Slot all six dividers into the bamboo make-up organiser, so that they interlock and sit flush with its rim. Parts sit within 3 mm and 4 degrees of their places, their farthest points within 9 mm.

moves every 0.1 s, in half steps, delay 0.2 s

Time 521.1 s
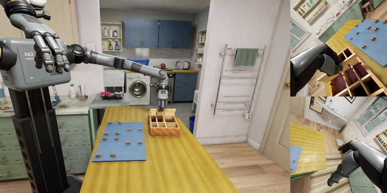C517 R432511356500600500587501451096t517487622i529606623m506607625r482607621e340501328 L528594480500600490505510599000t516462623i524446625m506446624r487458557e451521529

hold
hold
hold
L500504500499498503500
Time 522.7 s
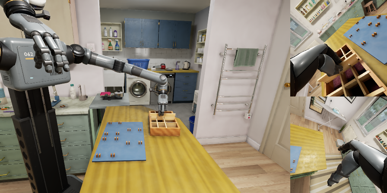C517 R431511355500600501587501451096t517487622i529606623m506607625r482607621e340501328 L528601480501599487502513599000t517462623i524446625m506446624r486457557e452526525

L496508500
L496508500501500502500
L498510501501500504500
L500512500500502506500
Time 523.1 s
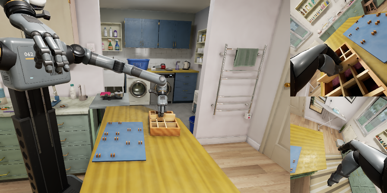C517 R432511355500600501587501451096t517487622i529606623m506607625r482607621e340501328 L528603480501599487502513599000t517462623i524446625m506447624r486457557e451527525

L502510499498502507500
L502504499500500506500
hold
L500500500
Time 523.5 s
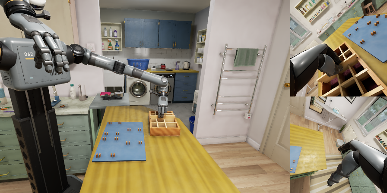C517 R431511355500600501587501451096t517487622i529606623m506607625r482607621e340501328 L528605480497599487502513599000t517463623i524446625m506447624r486457557e453528520

hold
hold
hold
hold
L502500499501500502500
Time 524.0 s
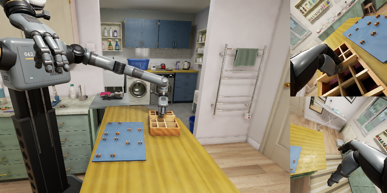C517 R431511356500600501587501451096t517487622i529606623m506607625r482607621e340501329 L529605480496599487502513599000t517463623i524446625m506447624r486457557e453528519

L502504499
L502508499501502502500
L499512498
L499512498
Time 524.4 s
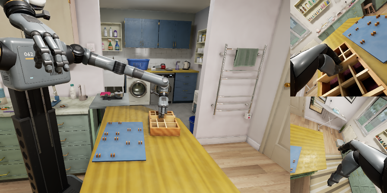C517 R431511356500600501587501451096t517487622i529606623m506607625r482607621e340501329 L529605480496599488502512599000t517463623i524446625m506447624r486457557e454528517

L498512501
L498510501
hold
L500504500
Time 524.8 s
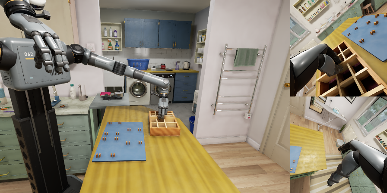C517 R431511356500600501587501451096t517487622i529606623m506607625r482607621e340501328 L529608480495599488503512599000t517463623i524446625m506447624r486457557e455529513

hold
hold
hold
R500504500 L498504501e499502509
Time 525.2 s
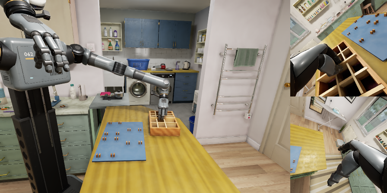C517 R431511355500600501587501451096t517487622i529606623m506607625r482607621e340501328 L529608480495599488503512599000t517463623i524446625m506447624r486457557e455529511

R500512500e500514500 L498514501e499510509
R500520500e500520500 L500522500e500520504
R500516500e500518500 L500520500e497518499
hold
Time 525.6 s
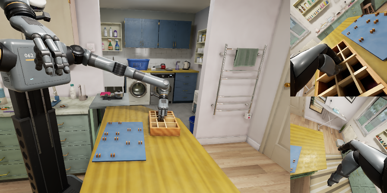C517 R431513356500600501587501451096t517487622i529606623m506607625r482607621e340503328 L529610480495599488503512599000t517463623i524446625m506447624r486457557e455530512

hold
hold
R503502501 Lt504472487i499518491m500512494
hold
L498506501t502482493i499511495m500507496
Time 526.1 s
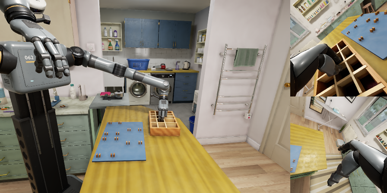C517 R431514355500600501587501451096t517487622i529606623m506607625r482607621e340505329 L529611480495599488503512599000t517463623i524446625m506447624r486457557e455532512

L500502500t501497499i500502499m500501499
L500500500500500500500t500501500i500499500m500499500
Lt500501500i500499500m500499500
Lt500501500i500498500m500498500
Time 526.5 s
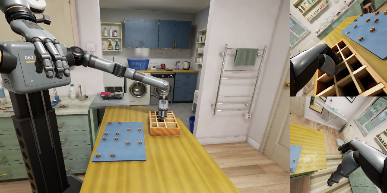C517 R431514356500600501587501451096t517487622i529606623m506607625r482607621e340505328 L529611480495599488503512599002t517464623i524445625m506445624r486457557e455532513

Lt500502500i500498500m500498500
L500496500t500508500i501490500m500492500r500501503
L500484500t500514500i501486500m500487500r500502506
L501464502t500516500i501485499m500483500r500503507
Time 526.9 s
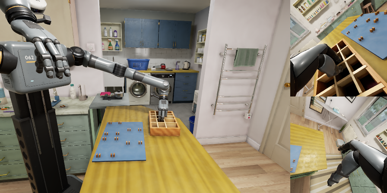C517 R431514356500600501587501451096t517487622i529606623m506607625r482607621e340505328 L529611480495599488503512599005t517466623i524443625m506444624r486457557e455532513

L500442500t500514501i501486500m500485501r500501506
L500426500t500507500
L498418501t500503500r500500502
L498418501r500500502
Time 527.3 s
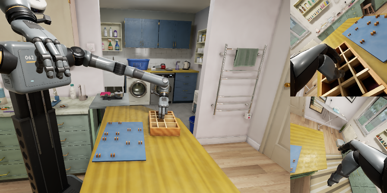C517 R432514356500600501587501451096t517487622i529606623m506607625r482607621e340505328 L529604480495599488503512599039t517482623i526427624m506426624r487460564e454529521

L499418498e493456531
L501428497
L502448499
L500470500
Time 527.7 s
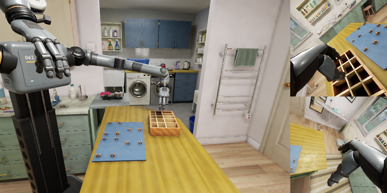C517 R431514356500600501587501451096t517487622i529606623m506607625r482607621e340505328 L529586480496599488503512599046t516485623i526422625m506422625r487459567e452520530

L500486500
hold
L500500500
hold
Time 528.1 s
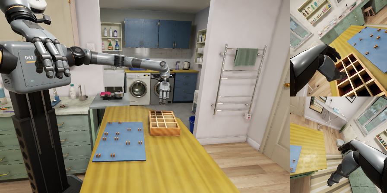C517 R431514356500600501587501451096t517487622i529606623m506607625r482607621e340505328 L529578480495599488503512599046t516485623i526422625m506422625r487459567e452517531

hold
hold
hold
hold
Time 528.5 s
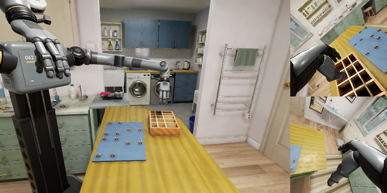C517 R431514356500600501587501451096t517487622i529606623m506607625r482607621e340505328 L529578480495599488503512599046t516485623i526422625m506422625r487459567e452517531

hold
hold
hold
hold
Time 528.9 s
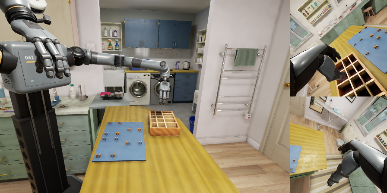C517 R431514356500600501587501451096t517487622i529606623m506607625r482607621e340505328 L529578480495599488503512599046t516485623i526422625m506422625r487459567e452517531

done
